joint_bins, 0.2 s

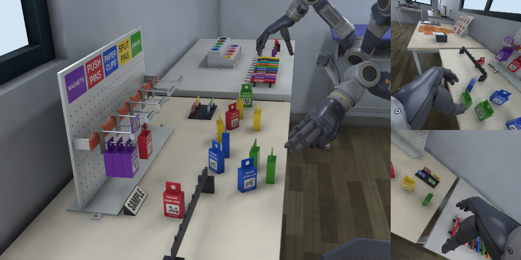R joints 65 46 -50 113 42 -98 10, 462 -324 983, 0 0 -100, 100 0 0, 96, tips 15 -12 123, 21 106 124, 4 106 125, -13 107 122, -28 104 102. L joints 34 -25 -28 135 -42 -65 93, 380 313 920, 71 -1 -71, -2 -100 0, 59, tips 15 -10 125, 24 -83 125, 7 -84 125, -10 -40 66, -22 -40 59. Torso joints 569. Base. Camera 385 1330 1388, 21 -89 -40, -98 -22 -3

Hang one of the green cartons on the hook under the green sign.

128 128 128 128 128 128 128 255 128 128 128 128 128 128 128 128 128 128 128 128 128 128 128 128 128 129 120 127 134 133 156 128 128 128 128 128 128 128 128 128 128 128 128 128 128 128 128 128 128 128
